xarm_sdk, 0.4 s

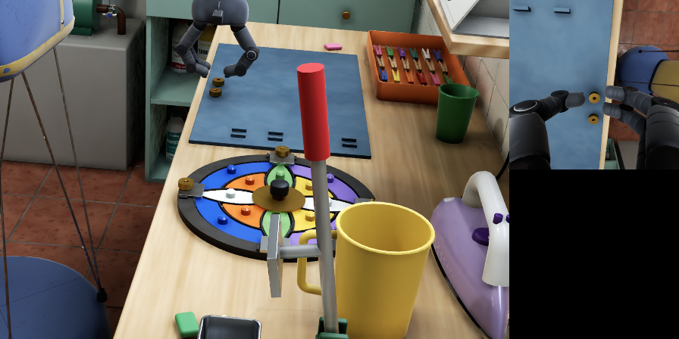R 534 -17 907, -1 -1 -100, -99 -10 1, 27, tips 0 -26 159, 15 24 160, -15 24 160. Base. Camera 870 -1579 1522, -14 88 -46, 98 19 7
arm.set_servo_cartesian([534.4, -17.1, 906.6, 179.6, -0.4, -84.1])
arm.set_gripper_position(153)
arm.move_thumb(0.0, -25.7, 158.6)
arm.move_index(15.2, 24.1, 159.8)
arm.move_middle(-15.2, 24.3, 160.0)
base.move(0.0, 0.0, 0.0)

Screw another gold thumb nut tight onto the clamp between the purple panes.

arm.set_servo_cartesian([531.7, 6.3, 879.5, 179.7, 0.2, -72.2])
arm.set_gripper_position(152)
arm.move_thumb(0.0, -25.9, 158.7)
arm.move_index(15.2, 23.5, 160.1)
arm.move_middle(-15.2, 24.4, 159.9)
base.move(0.0, 0.1, 0.0)
